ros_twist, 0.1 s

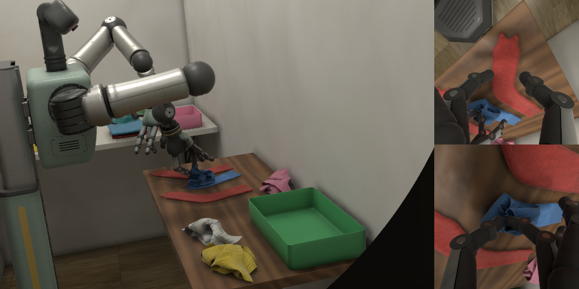R 435 13 52, 30 5 -95, 85 44 29, 0, tips 0 -11 143, 23 77 145, 0 5 144, -23 84 143. L 367 190 108, 0 -1 -100, 72 69 0, 36, tips 0 28 145, 23 -102 129, 0 -26 147, -23 -103 129. Base. Camera -3 -1859 686, 27 92 -27, 95 -30 -9

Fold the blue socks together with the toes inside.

right_twist: {linear: {x: -0.024, y: 0.011, z: -0.009}, angular: {x: 0.00, y: 0.00, z: 0.12}}
right_gripper: {position: 0.000}
right_thumb: {thumb_x: 0.000, thumb_y: 0.000, thumb_z: 0.000}
right_index: {index_x: 0.000, index_y: 0.000, index_z: 0.000}
right_middle: {middle_x: 0.000, middle_y: 0.000, middle_z: 0.000}
right_ring: {ring_x: 0.000, ring_y: 0.000, ring_z: 0.000}
left_twist: {linear: {x: 0.000, y: 0.000, z: 0.000}, angular: {x: 0.00, y: 0.00, z: 0.00}}
left_gripper: {position: 0.036}
left_thumb: {thumb_x: 0.000, thumb_y: 0.000, thumb_z: 0.000}
left_index: {index_x: 0.000, index_y: 0.000, index_z: 0.000}
left_middle: {middle_x: 0.000, middle_y: 0.000, middle_z: 0.000}
left_ring: {ring_x: 0.000, ring_y: 0.000, ring_z: 0.000}
cmd_vel: {linear: {x: 0.000, y: 0.000}, angular: {z: 0.00}}
